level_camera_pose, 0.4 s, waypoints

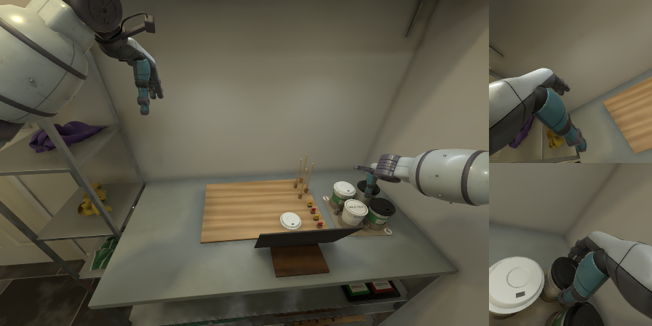R 583 613 667, 11 99 10, 56 -15 81, 85, tips 21 5 153, 34 111 155, 9 110 155. L -277 184 574, 0 100 0, 12 0 -99, 119, tips 22 14 152, 30 -130 154, 6 -130 154. Base. Camera 746, 0 58 81, 100 0 0
R646653417511599510556485581085t500500500i500500500m500500500 L431546394500600500512500401119t500500500i500500500m500500500 B500500500

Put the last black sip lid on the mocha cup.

R646655417511599510556485581070t500504500i500499500m500497500
